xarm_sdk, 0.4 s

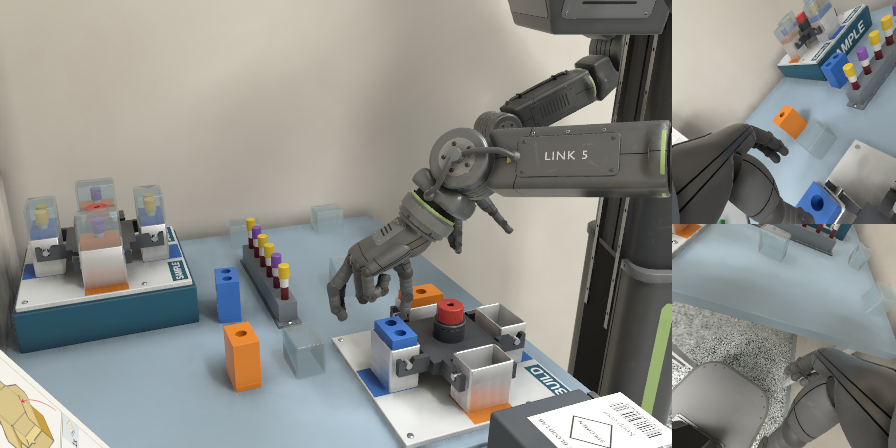R 118 -128 838, -38 22 -90, 92 1 -39, 81, tips 13 -10 103, 18 89 104, 3 90 105, -11 90 102, -24 88 86. L 344 296 926, 1 -1 -100, -99 -12 -1, 64, tips 13 -1 105, 20 -78 106, 5 -78 106, -9 -34 52, -18 -34 47. Base. Camera 383 956 1287, 1 -93 -36, -100 -1 0
right.set_servo_cartesian([118.1, -128.1, 837.9, -156.3, -11.8, 85.4])
right.set_gripper_position(850)
right.move_thumb(12.6, -10.4, 103.3)
right.move_index(17.7, 89.0, 104.3)
right.move_middle(3.3, 89.6, 105.3)
right.move_ring(-10.5, 89.9, 102.2)
right.move_little(-23.6, 87.9, 85.7)
left.set_servo_cartesian([343.7, 296.5, 926.0, -179.7, -0.6, -82.8])
left.set_gripper_position(671)
left.move_thumb(12.5, -1.4, 104.8)
left.move_index(20.2, -77.7, 105.7)
left.move_middle(5.1, -77.6, 105.5)
left.move_ring(-8.7, -34.4, 51.9)
left.move_little(-18.0, -33.6, 47.5)
base.move(0.0, 0.0, 0.0)

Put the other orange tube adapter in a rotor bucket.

right.set_servo_cartesian([118.4, -128.0, 837.9, -156.2, -11.9, 85.4])
right.move_thumb(12.5, -10.3, 103.3)
left.set_servo_cartesian([389.2, 294.3, 929.5, -179.7, -0.6, -103.3])
left.set_gripper_position(711)
left.move_thumb(12.6, 0.8, 104.6)
left.move_index(20.1, -79.3, 105.5)
left.move_middle(5.1, -79.4, 105.4)
left.move_ring(-8.7, -34.4, 53.9)
left.move_little(-18.1, -33.6, 48.9)
